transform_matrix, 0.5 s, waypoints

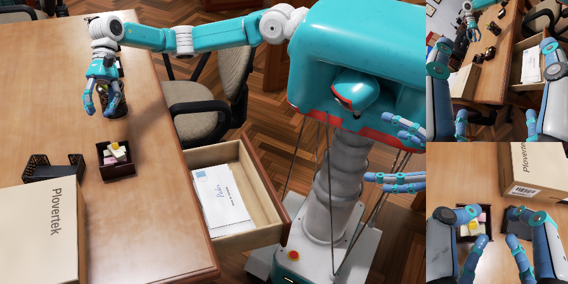R 500 -553 949, 67 35 -65, 26 -94 -24, 47, tips 0 -35 123, 26 0 124, 0 26 124, -26 0 124. L 437 109 1086, -14 -94 -32, -99 16 -4, 126, tips 0 73 123, 73 0 123, 0 -73 123, -73 0 123. Camera 1002 101 1557, -62 -39 -68, -53 85 0
right matrix: 0.697 0.258 0.669 0.500 0.007 -0.935 0.354 -0.553 0.717 -0.242 -0.653 0.949; gripper: 0.047; thumb: 0.000 -0.035 0.123; index: 0.026 0.000 0.124; middle: 0.000 0.026 0.124; ring: -0.026 0.000 0.124
left matrix: -0.092 -0.986 -0.136 0.437 -0.313 0.158 -0.936 0.109 0.945 -0.043 -0.324 1.086; gripper: 0.126; thumb: 0.000 0.073 0.123; index: 0.073 0.000 0.123; middle: 0.000 -0.073 0.123; ring: -0.073 0.000 0.123

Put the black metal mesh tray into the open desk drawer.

right matrix: 0.864 -0.013 0.503 0.573 -0.182 -0.941 0.287 -0.566 0.469 -0.339 -0.815 0.894; gripper: 0.021; thumb: 0.000 -0.021 0.123; index: 0.020 0.000 0.124; middle: 0.000 0.020 0.124; ring: -0.020 0.000 0.124
left matrix: -0.092 -0.986 -0.138 0.437 -0.313 0.160 -0.936 0.108 0.945 -0.043 -0.323 1.086
